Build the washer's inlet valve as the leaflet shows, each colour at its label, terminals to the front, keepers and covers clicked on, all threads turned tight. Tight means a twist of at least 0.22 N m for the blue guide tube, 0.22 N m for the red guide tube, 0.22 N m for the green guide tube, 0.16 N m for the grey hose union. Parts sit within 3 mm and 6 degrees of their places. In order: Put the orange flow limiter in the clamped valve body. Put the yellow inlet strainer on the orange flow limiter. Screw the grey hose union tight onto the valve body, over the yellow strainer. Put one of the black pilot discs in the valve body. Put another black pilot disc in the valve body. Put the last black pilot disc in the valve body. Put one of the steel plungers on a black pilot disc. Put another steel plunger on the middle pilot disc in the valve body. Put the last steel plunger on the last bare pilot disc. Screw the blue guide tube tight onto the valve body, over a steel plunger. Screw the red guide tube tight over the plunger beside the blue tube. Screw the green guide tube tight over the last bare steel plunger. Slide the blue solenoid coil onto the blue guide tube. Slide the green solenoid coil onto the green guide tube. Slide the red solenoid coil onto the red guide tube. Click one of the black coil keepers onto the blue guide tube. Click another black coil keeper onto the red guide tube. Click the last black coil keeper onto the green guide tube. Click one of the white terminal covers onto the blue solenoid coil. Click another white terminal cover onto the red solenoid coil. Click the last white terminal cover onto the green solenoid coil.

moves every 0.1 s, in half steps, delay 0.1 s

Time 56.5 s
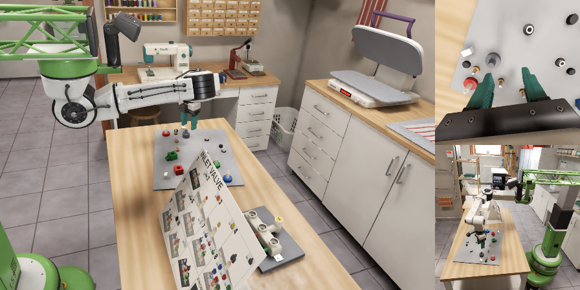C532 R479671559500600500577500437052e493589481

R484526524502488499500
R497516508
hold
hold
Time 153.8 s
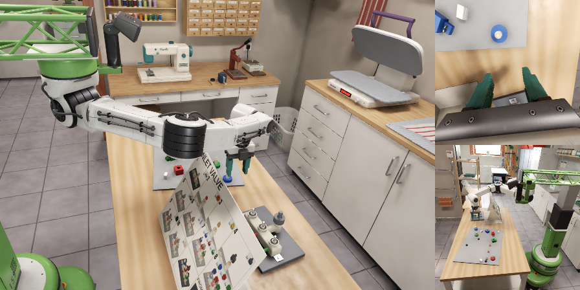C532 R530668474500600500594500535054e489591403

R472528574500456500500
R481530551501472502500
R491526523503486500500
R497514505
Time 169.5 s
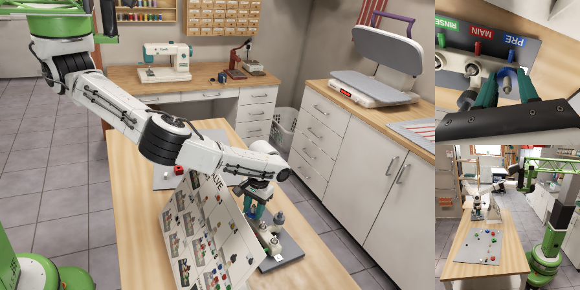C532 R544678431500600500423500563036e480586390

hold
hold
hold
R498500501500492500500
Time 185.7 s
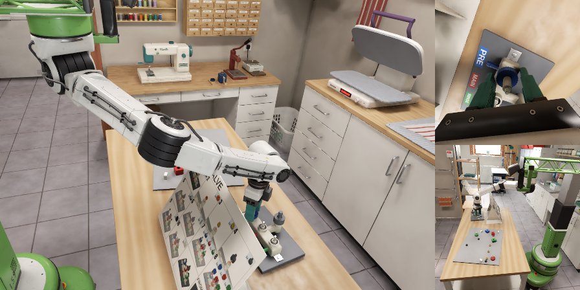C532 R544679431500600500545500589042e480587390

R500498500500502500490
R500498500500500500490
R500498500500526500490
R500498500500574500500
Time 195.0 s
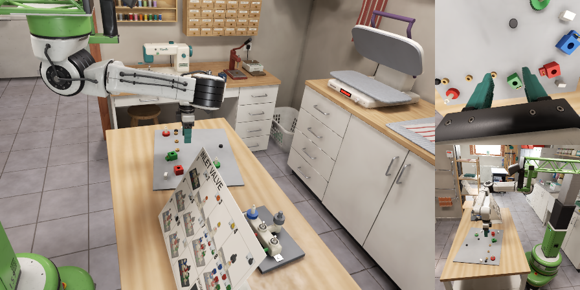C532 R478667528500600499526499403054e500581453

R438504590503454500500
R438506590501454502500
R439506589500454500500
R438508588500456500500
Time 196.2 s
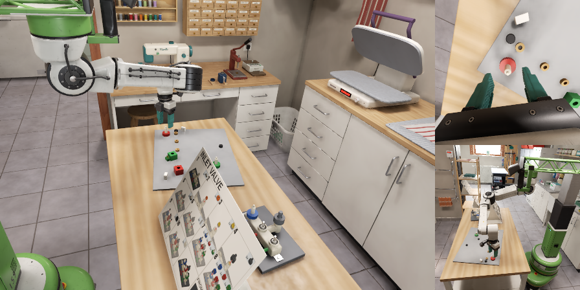C532 R449676569500600499584500445054e482590498

hold
Re501518492
Re500538484
Re497546481
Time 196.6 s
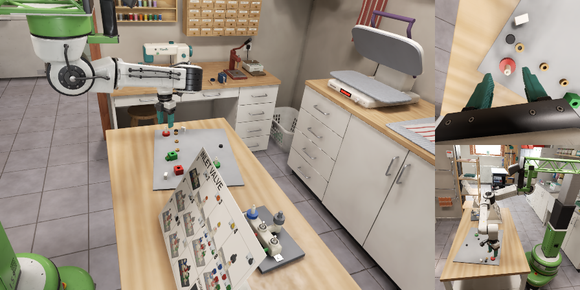C532 R450676569500600500584500445054e482591498

Re495540485
hold
hold
hold
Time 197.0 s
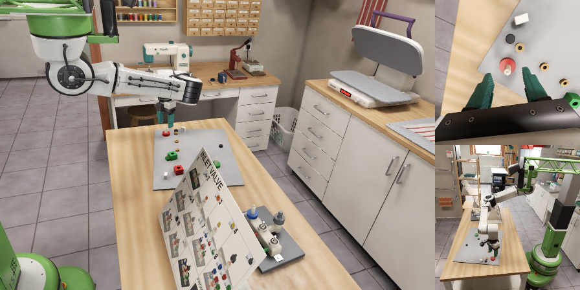C532 R450676569500600500584500445054e482599495

R500514500
R500530500
R500544500
R500550500
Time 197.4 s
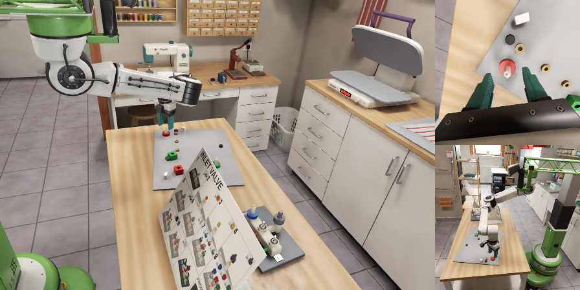C532 R450679569500600500584500445054e481600495

R499546498
R500530500
R500516500
hold
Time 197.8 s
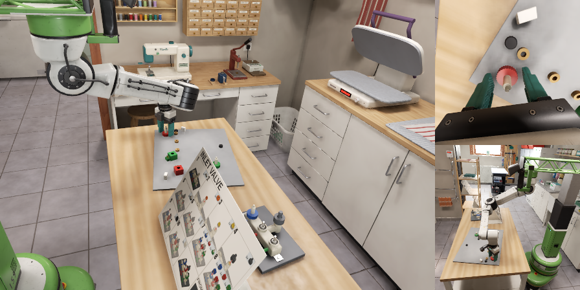C532 R450688569500600500584500445054e479605495

hold
R500498500500500500460
R500498500500500500460
R500498500500500500460
hold
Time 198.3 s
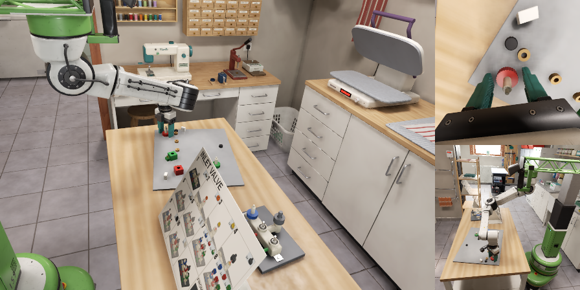C532 R450689569500600500584500445054e478605496

R500500500500500500460
R500500500500500500462
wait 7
R500502500
hold
hold
R500486500
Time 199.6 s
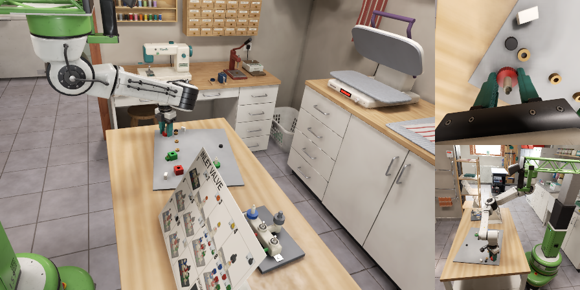C532 R450689569500600500584500445037e478605496

R502466499
R505436493500498500500
R508418482500494500500
R527426455500484500500
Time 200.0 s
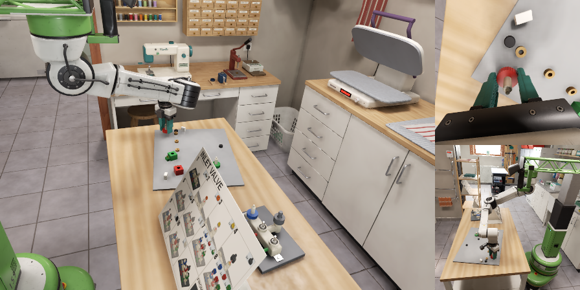C532 R450682568500600500584500446037e481601495

R546448428498476501500
R559472412498472501500
R561486408498468501500
R562492407498468501500
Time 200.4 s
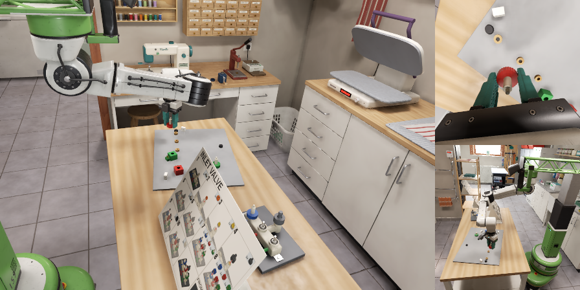C532 R459670555500600500591500460037e491593480

R561494405500468500500
R561494405500468500500e522486397
R562494407498468501500e515488398
R562494407497470500500
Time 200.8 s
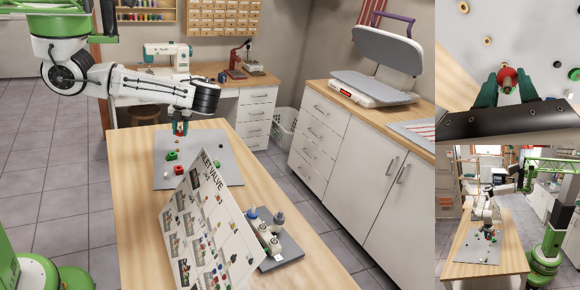C532 R473668534500600501599500483037e498590458

R561494408499470498500
R561494408500468500500
R562494407500468500500
R562494407500468500500
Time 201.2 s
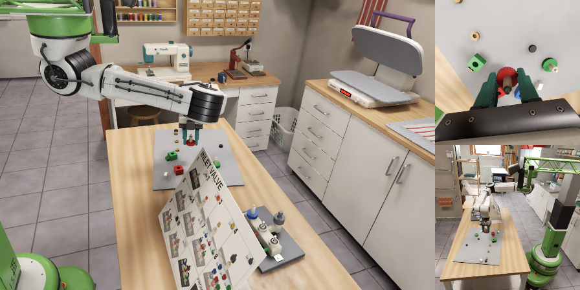C532 R486667514500600500600500507037e499585436

R561494408498468501500
R559494407498468501500
R562494407500470500500
R562494407500470500500
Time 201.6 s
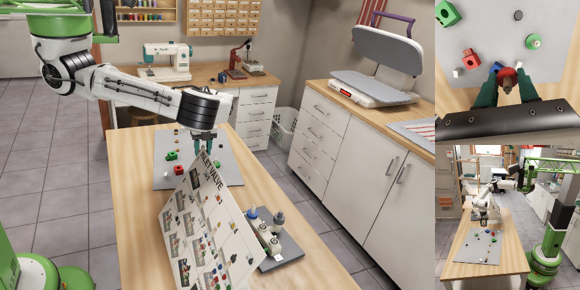C532 R500666494500600500595500531037e495580416

R562494407500468500500
R561494408500468500500
R561494408500468500500e466494439
R562494407499468498500
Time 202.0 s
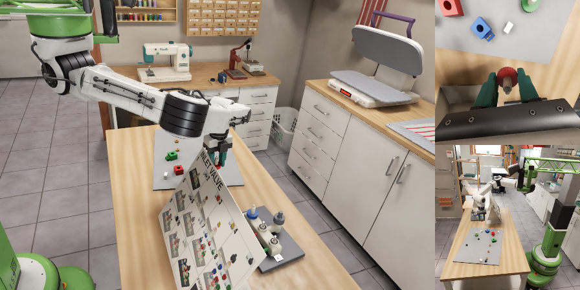C532 R513665474500600500586500552037e488576401

R562494407499468498500
R562492407500468500500
R561494408500468500500
R561494408499468498500
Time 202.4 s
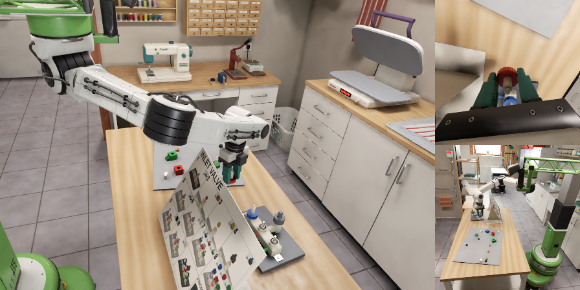C532 R527663453500600500571500571037e482575391

R561494408499468498500
R562494407500468500500
R561498408500468500500
R556512415499470498500
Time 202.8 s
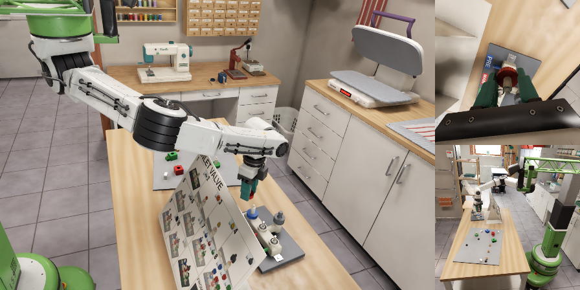C532 R538662436500600500555500584037e478576386

R548526424499474498500
R532532451500482500500
R514530480
R503520497499498498500
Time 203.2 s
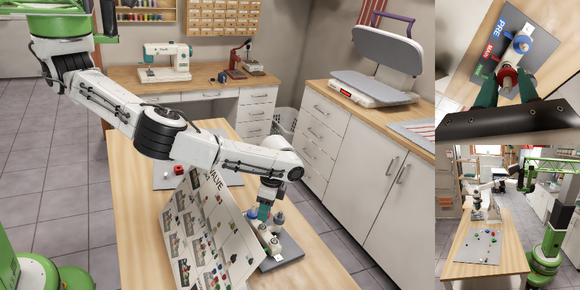C532 R550667417499600500535500593037e478581387

hold
hold
hold
R500510500
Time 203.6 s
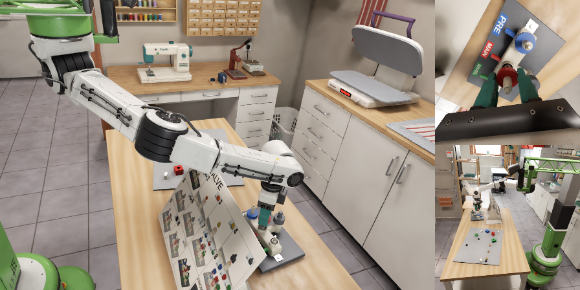C532 R551669417500600500535500594037e479583388

R500522500
R500532500
R500534500
R500528500
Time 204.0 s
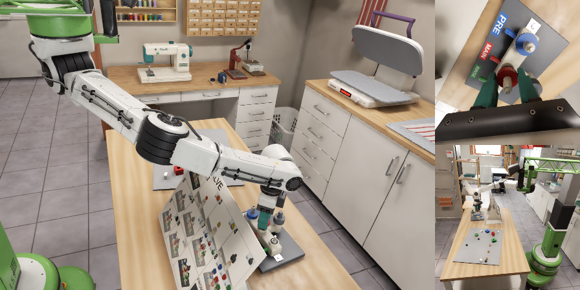C532 R551673417500600500535500594037e479585389

R498518501
R500508500
hold
hold
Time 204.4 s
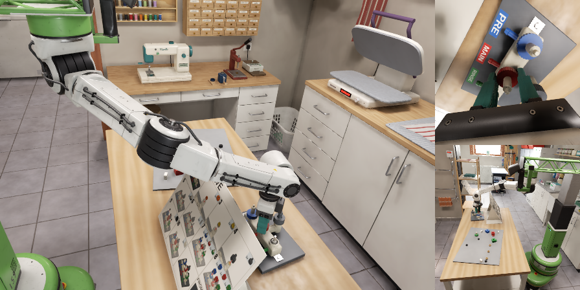C532 R551678417500600500535500594037e479588390

R500502500500518500500
R500502500500540500500
R500502500500562500500
R500502500500578500500
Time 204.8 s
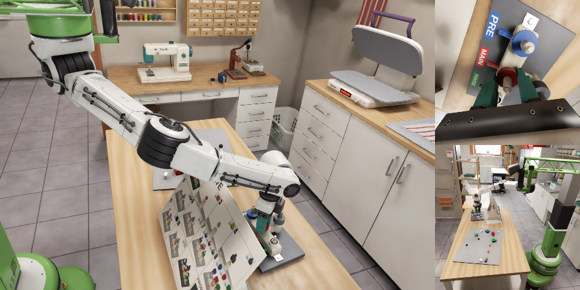C532 R551678417500600500553500585037e479588390

R500502500500596500500
R500502500500610500500
R500502500500616500500
R500502500500616500500
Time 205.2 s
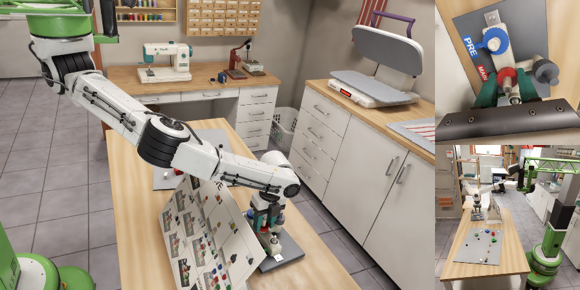C532 R551678417500600500593500538037e479588390

R500502500499616498500
R500502500499616498500
R500502500500618500500
R500502500500618500500
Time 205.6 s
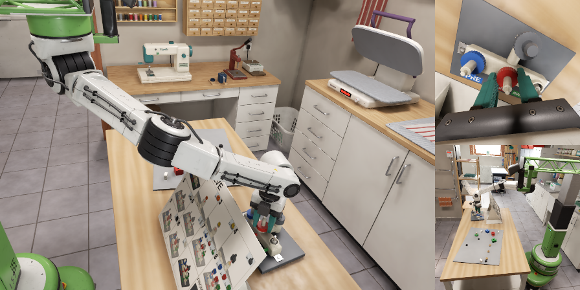C532 R551678417500600500584500445037e480587390

R500502500499616498500
R500502500499616498500
R500502500500616500500
R500502500499616498500
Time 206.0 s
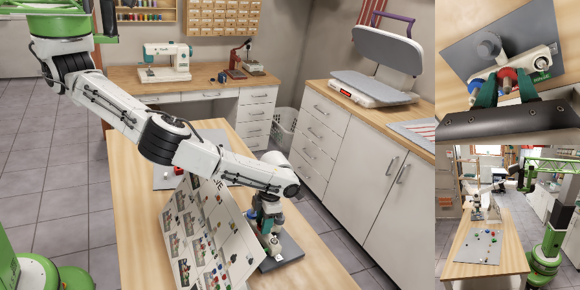C532 R551678417500600500512500401037e480586390

R500502500499616498500
R500502500500616500500e501504502
R500502500500616500500
R500502500500616500500
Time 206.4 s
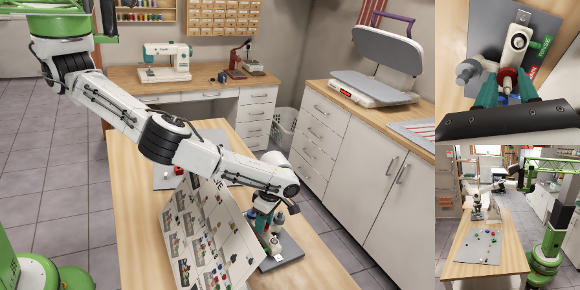C532 R551678417500600500432500427037e480586390

R500502500500616500500
R500502500500616500500
R500502500500616500500
R500502500500616500500
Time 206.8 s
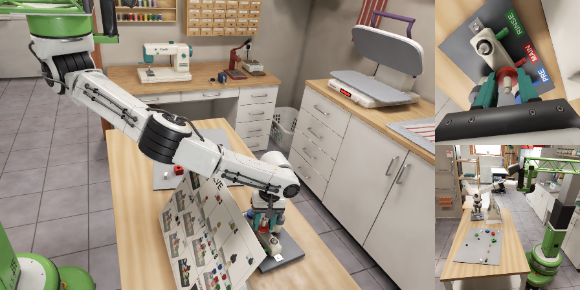C532 R551678417500600500400500505037e480585390

R500502500500616500500
R500502500500608500500
R500502500500568500500
hold
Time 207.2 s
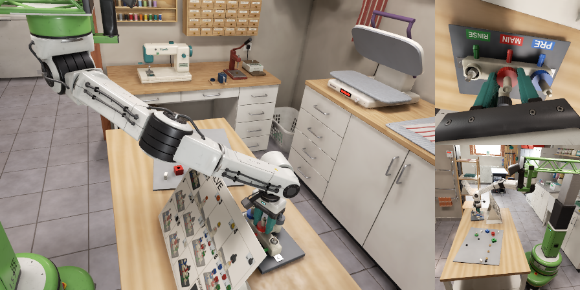C532 R551678417500600500434500575037e481584391

R500502500500504500500
hold
R500502500500500500510
R500502500500500500509
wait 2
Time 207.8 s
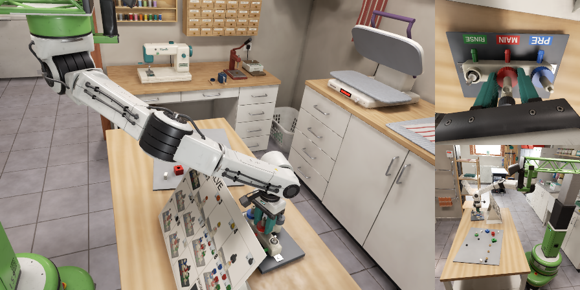C532 R551678417500600500438500578037e481584391

hold
hold
R500498500500490500500
R500498500500450500500
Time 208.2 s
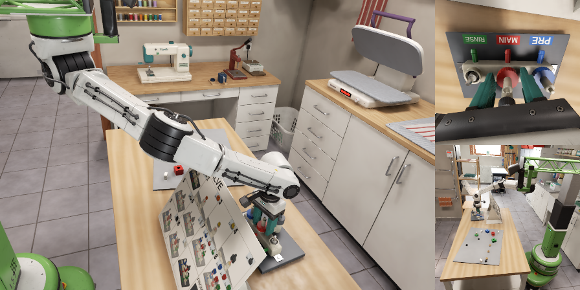C532 R551679417500600500438500578046e481585391

R500498500500406500500
R499498498500384500500
R499498498500382500500
R498498501500382500500
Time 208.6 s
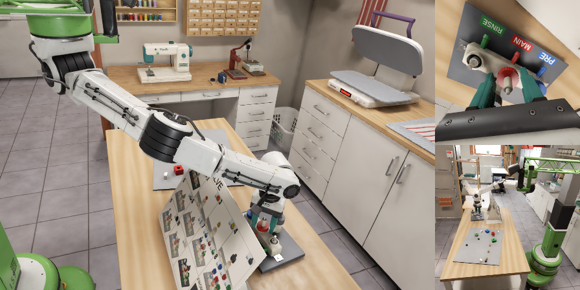C532 R551678417500600500405500530046e481585391

R498500501500380500500
R500500500500380500500
R500500500500380500500
R500498500500380500500
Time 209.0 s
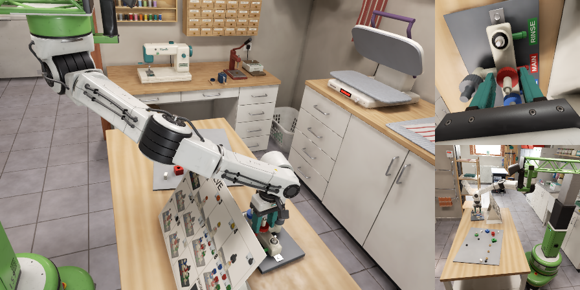C532 R551678417500600500417500444046e480586390

R500498500500382500500
R500500500500382500500
R500500500500380500500
R499500498500380500500
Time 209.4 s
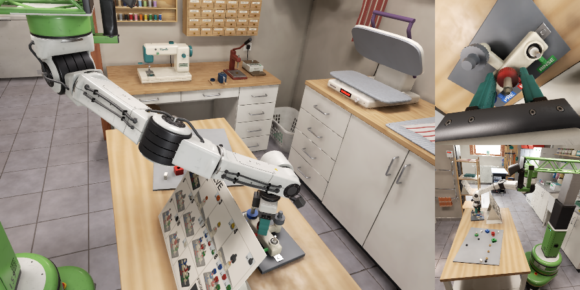C532 R551678417500600500492500400046e480586390

R499500498500382500500
R500500500501382502500
R500498500501380502500
R498498501500380500500
